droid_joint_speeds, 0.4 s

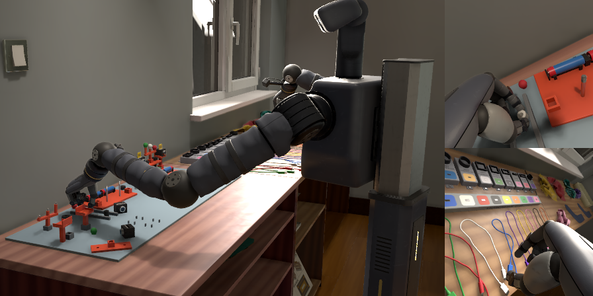R joints 64 66 -45 93 47 -92 49, 572 -498 211, -4 -8 -100, 81 -59 1, 13, tips 15 27 124, 15 66 126, 7 44 74, -10 40 66, -22 39 60. L joints 46 36 -28 65 38 -62 31, 705 377 23, 7 -19 -98, -94 -34 0, 1, tips 15 -36 124, 17 -59 125, 7 -44 69, -10 -40 61, -21 -40 56. Torso joints 610. Base. Camera -587 1343 551, 61 -77 -21, -78 -62 2

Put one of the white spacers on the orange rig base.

[0.00, 0.00, 0.00, 0.00, 0.00, 0.00, 0.00, 0.88, 0.000, 0.000, 0.000, 0.000, 0.000, 0.000, 0.000, 0.000, 0.000, 0.000, 0.000, 0.000, 0.000, 0.000, 0.000, 0.03, 0.02, 0.01, 0.06, 0.01, -0.07, 0.02, 1.00, 0.000, 0.000, 0.000, 0.000, 0.000, 0.000, 0.000, 0.000, -0.011, -0.002, -0.002, -0.009, 0.001, -0.001, -0.007, 0.000, 0.000, 0.000, 0.000]
